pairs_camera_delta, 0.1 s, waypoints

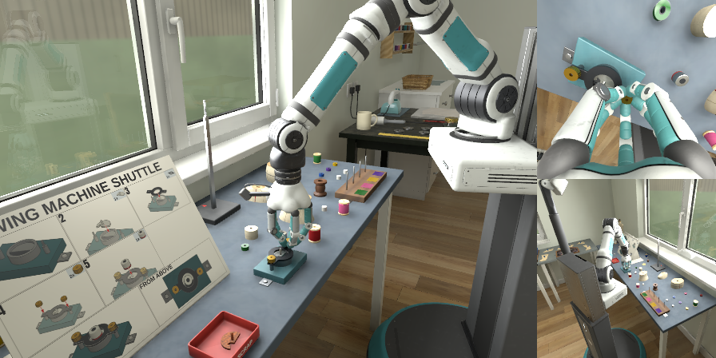R 48 143 904, 3 94 35, 83 -22 52, 12, tips 0 -12 147, 11 -6 146, 7 13 146, -10 11 147, -13 -5 147. Base. Camera 506, -3 -94 -35

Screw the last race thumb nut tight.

position x=+1 y=+0 z=+1 rotation rx=+0.2 ry=-0.1 rz=-0.2 grip=-12 thumb thumb_x=+0 thumb_y=+2 thumb_z=-1 index index_x=-2 index_y=+3 index_z=-1 middle middle_x=-1 middle_y=-3 middle_z=-1 ring ring_x=+2 ring_y=-3 ring_z=-1 little little_x=+3 little_y=+2 little_z=-1 | base forward=+0 left=+0 turn_left=+0.0
